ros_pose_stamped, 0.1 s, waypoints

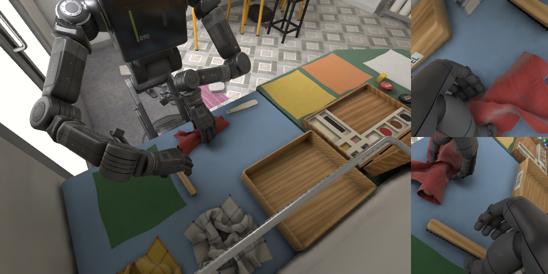R 535 -174 97, 0 0 -100, -3 100 0, 42, tips 15 18 124, 21 75 125, 4 75 126, -13 76 122, -27 77 109. L 414 -6 17, 0 0 -100, -100 -2 0, 49, tips 15 -14 124, 21 -77 125, 4 -79 125, -13 -79 122, -27 -82 111. Base. Camera 824 -219 663, -50 28 -82, 52 85 -2
right_pose: {position: {x: 0.5346, y: -0.1743, z: 0.0973}, orientation: {x: 0.017, y: -1.000, z: -0.001, w: 0.002}}
right_gripper: {position: 0.0418}
right_thumb: {thumb_x: 0.0150, thumb_y: 0.0184, thumb_z: 0.1244}
right_index: {index_x: 0.0209, index_y: 0.0753, index_z: 0.1253}
right_middle: {middle_x: 0.0040, middle_y: 0.0750, middle_z: 0.1256}
right_ring: {ring_x: -0.0126, ring_y: 0.0760, ring_z: 0.1215}
right_little: {little_x: -0.0272, little_y: 0.0773, little_z: 0.1095}
left_pose: {position: {x: 0.4138, y: -0.0060, z: 0.0172}, orientation: {x: -0.715, y: 0.699, z: 0.001, w: 0.000}}
left_gripper: {position: 0.0490}
left_thumb: {thumb_x: 0.0150, thumb_y: -0.0142, thumb_z: 0.1242}
left_index: {index_x: 0.0213, index_y: -0.0775, index_z: 0.1251}
left_middle: {middle_x: 0.0042, middle_y: -0.0789, middle_z: 0.1250}
left_ring: {ring_x: -0.0127, ring_y: -0.0793, ring_z: 0.1219}
left_little: {little_x: -0.0266, little_y: -0.0823, little_z: 0.1110}
base: {forward: 0.0000, left: 0.0000, turn_left: 0.000}

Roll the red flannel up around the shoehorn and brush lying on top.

right_pose: {position: {x: 0.5345, y: -0.1744, z: 0.0967}, orientation: {x: 0.010, y: -1.000, z: -0.005, w: 0.003}}
right_gripper: {position: 0.0414}
right_thumb: {thumb_x: 0.0151, thumb_y: 0.0181, thumb_z: 0.1244}
right_index: {index_x: 0.0208, index_y: 0.0755, index_z: 0.1253}
right_middle: {middle_x: 0.0040, middle_y: 0.0751, middle_z: 0.1256}
right_little: {little_x: -0.0273, little_y: 0.0774, little_z: 0.1095}
left_pose: {position: {x: 0.4134, y: -0.0058, z: 0.0179}, orientation: {x: -0.715, y: 0.699, z: 0.001, w: -0.001}}
left_gripper: {position: 0.0314}
left_thumb: {thumb_x: 0.0150, thumb_y: -0.0182, thumb_z: 0.1242}
left_index: {index_x: 0.0213, index_y: -0.0723, index_z: 0.1251}
left_middle: {middle_x: 0.0042, middle_y: -0.0739, middle_z: 0.1250}
left_ring: {ring_x: -0.0127, ring_y: -0.0728, ring_z: 0.1219}
left_little: {little_x: -0.0276, little_y: -0.0904, little_z: 0.1090}
base: {forward: 0.0006, left: -0.0008, turn_left: 0.000}
